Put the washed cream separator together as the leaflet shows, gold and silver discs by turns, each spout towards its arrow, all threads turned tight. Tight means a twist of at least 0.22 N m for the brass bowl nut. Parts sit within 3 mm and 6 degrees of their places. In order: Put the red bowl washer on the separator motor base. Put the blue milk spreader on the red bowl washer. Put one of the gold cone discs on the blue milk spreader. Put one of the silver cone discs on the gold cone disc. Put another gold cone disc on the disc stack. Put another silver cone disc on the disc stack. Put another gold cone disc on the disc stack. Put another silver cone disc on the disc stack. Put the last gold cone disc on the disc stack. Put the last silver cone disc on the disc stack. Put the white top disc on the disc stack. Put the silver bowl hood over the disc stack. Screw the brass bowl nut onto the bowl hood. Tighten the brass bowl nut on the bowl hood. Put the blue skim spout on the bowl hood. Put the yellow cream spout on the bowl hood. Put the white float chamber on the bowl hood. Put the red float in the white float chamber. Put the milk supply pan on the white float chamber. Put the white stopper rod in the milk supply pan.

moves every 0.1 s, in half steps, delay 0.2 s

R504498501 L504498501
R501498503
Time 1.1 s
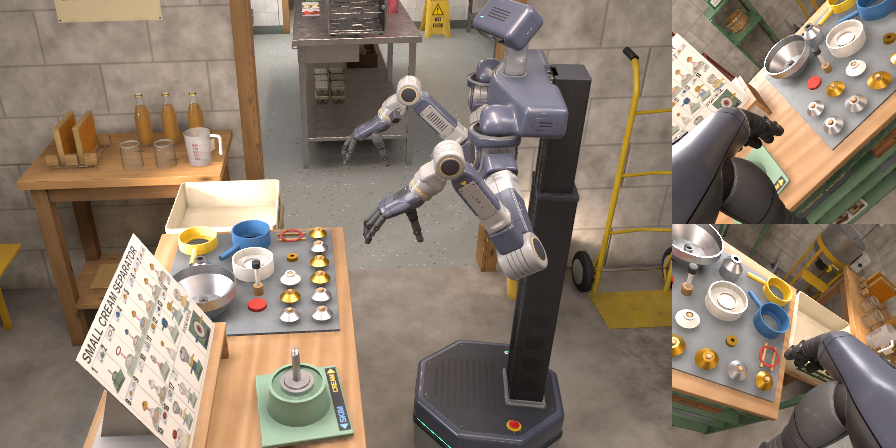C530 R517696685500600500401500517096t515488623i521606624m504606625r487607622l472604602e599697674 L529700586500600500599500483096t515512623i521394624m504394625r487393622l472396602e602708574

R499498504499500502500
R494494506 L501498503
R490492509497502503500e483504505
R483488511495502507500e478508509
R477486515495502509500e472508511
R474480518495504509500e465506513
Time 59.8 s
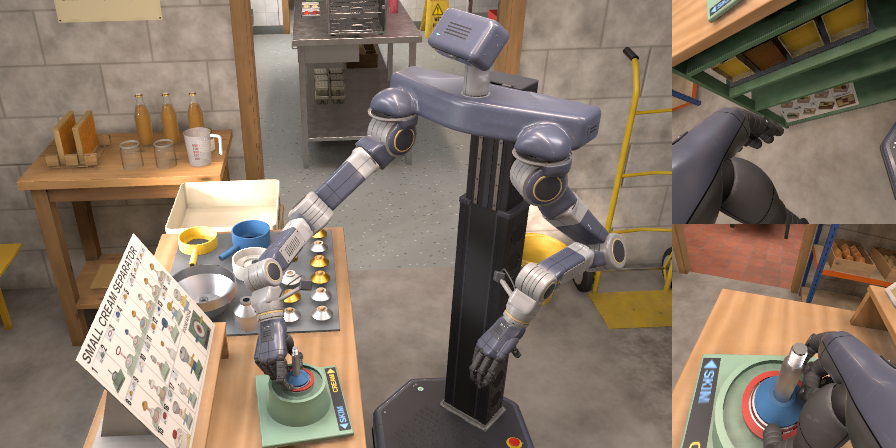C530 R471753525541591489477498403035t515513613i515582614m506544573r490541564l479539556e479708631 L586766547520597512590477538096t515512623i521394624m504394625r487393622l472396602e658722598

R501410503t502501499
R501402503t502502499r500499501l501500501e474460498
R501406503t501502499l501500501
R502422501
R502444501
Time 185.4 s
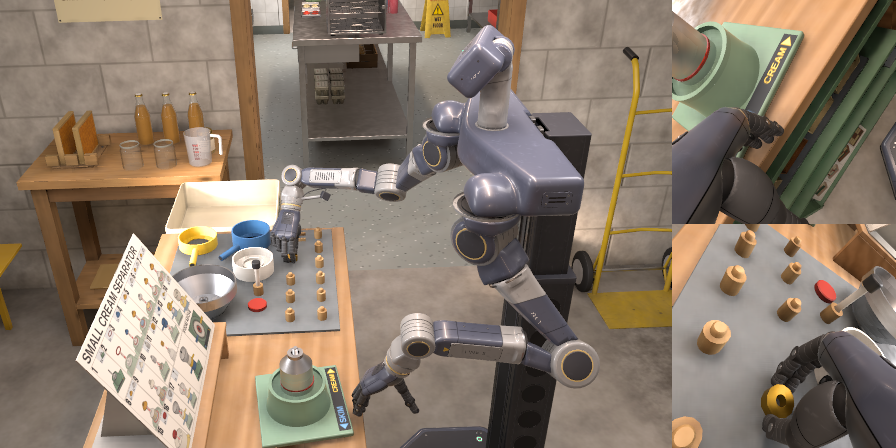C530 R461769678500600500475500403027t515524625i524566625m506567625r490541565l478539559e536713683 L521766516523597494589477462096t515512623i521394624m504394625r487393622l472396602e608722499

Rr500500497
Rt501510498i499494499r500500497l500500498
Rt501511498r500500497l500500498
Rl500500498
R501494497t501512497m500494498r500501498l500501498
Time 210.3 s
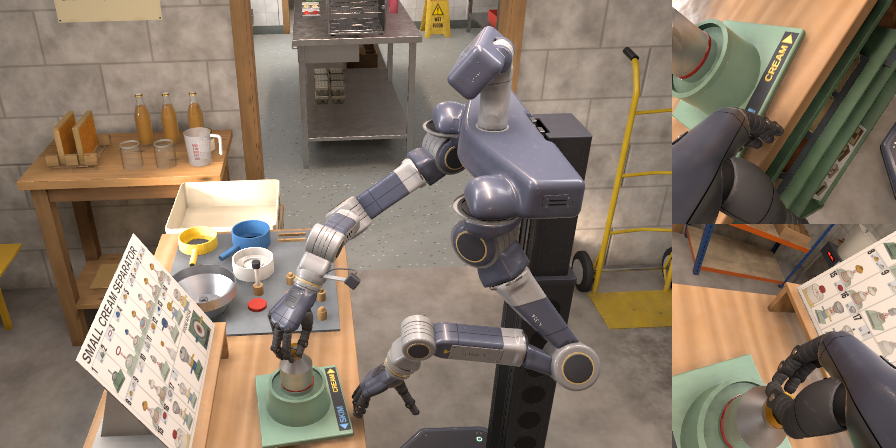C530 R472731523499600498433498426009t528546618i524570626m506570625r490540562l479539556e503705618 L521766515523597494589477462096t515512623i521394624m504394625r487393622l472396602e608722499

R500500500500496500500t498501500
R503498497502466499500t503511500
R504498501502428499500t504512501
R501498504500408500500
R499498504498404501500t501503500
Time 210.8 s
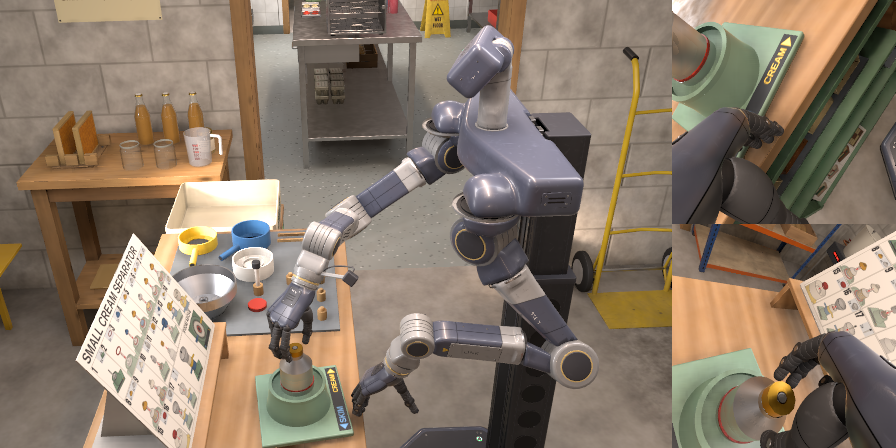C530 R472732525500600500440501420046t513513624i524574626m506574625r490540566l479539559e503705620 L521766515523597494589477462096t515512623i521394624m504394625r487393622l472396602e608722499

R501496504498410501500
R503496501497442499500
hold
hold
R503498503
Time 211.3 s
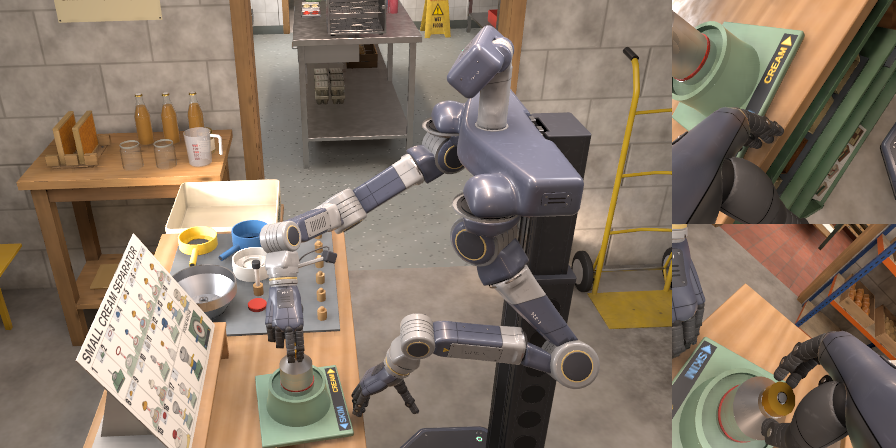C530 R472732525500600500513500401039t514520624i524574626m506574625r490540566l479539559e500699617 L521766515523597494589477462096t515512623i521394624m504394625r487393622l472396602e608722499

Rt500504500i500495500m500496500
Rt500511500i500488500m500488500
Rt500503500i500496500m500497500
Rt501509498i499496499m500497499r500500499l500500499
Rt503524492i499490496m500492495r500500497l501501498
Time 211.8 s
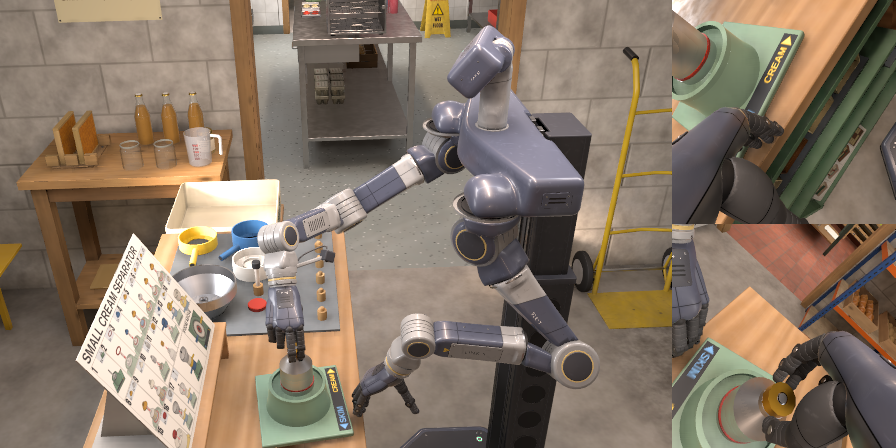C530 R472732525500600500513500401030t515524624i524569626m506569625r490540566l479539559e500699617 L521766515523597494589477462096t515512623i521394624m504394625r487393622l472396602e608722499

Rt504536485i498483494m500485493l501500497
Rt504535485i498483494m500485493r500500497l501501497
Rt503529489i498485495m499486495r500500497
Rr500500497l500500498
Rt503532487i498483494m499485494r500500497l500500498
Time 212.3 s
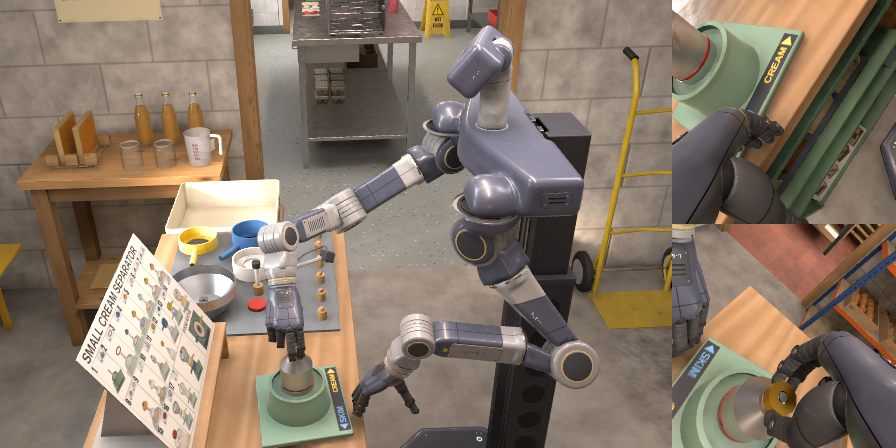C530 R472733526501600500512500401024t516528624i524566625m506567624r490540563l479539556e500699617 L521766515523597494589477462096t515512623i521394624m504394625r487393622l472396602e608722499

Rt503536484i497482494m500483493l500500498
Rr500501497l500501498
Rl500501498
hold
R500498500498504501500r500501499l500501499
